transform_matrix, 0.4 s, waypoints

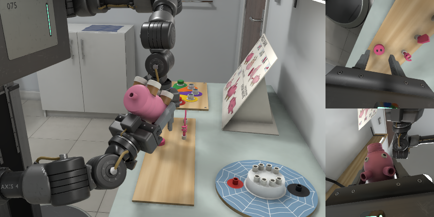R 570 -103 999, 23 88 42, -97 26 1, 65. L 507 74 842, 0 0 -100, 83 56 0, 54. Camera 832 -777 1305, -32 86 -40, 94 35 1
right matrix: 0.103 -0.967 0.234 0.570 0.409 0.255 0.876 -0.103 -0.907 0.005 0.422 0.999; gripper: 0.065
left matrix: -0.561 0.828 -0.003 0.507 0.828 0.561 0.000 0.074 0.002 -0.002 -1.000 0.842; gripper: 0.054

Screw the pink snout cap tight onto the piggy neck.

right matrix: 0.461 -0.860 0.221 0.569 0.266 0.371 0.890 -0.099 -0.847 -0.351 0.400 0.992; gripper: 0.055
left matrix: -0.573 0.820 0.006 0.505 0.820 0.573 -0.002 0.073 -0.005 0.004 -1.000 0.807
